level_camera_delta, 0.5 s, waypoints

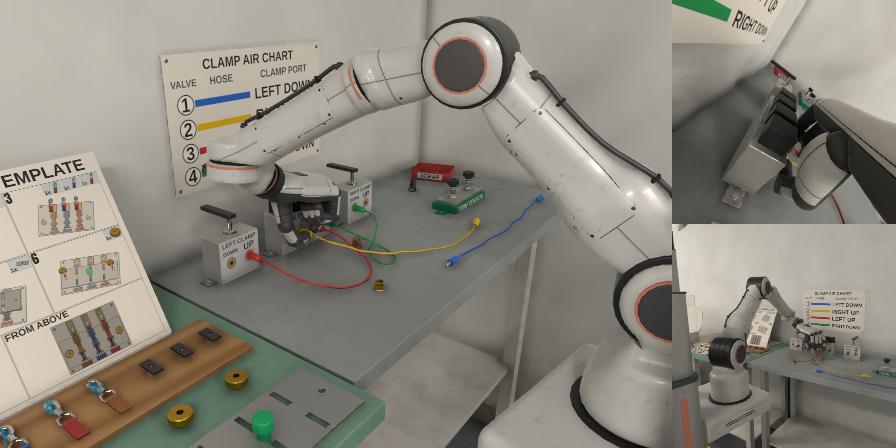R -50 451 1039, 18 96 21, 65 -28 71, 2, tips 20 51 153, 26 83 156, 9 64 89, -14 61 80, -31 59 72. Base. Camera 479, 0 38 93, 100 0 0

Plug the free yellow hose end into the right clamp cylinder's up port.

R501499500500500500505t504496501i499504500m500497512r500495512l501497507 B500500500
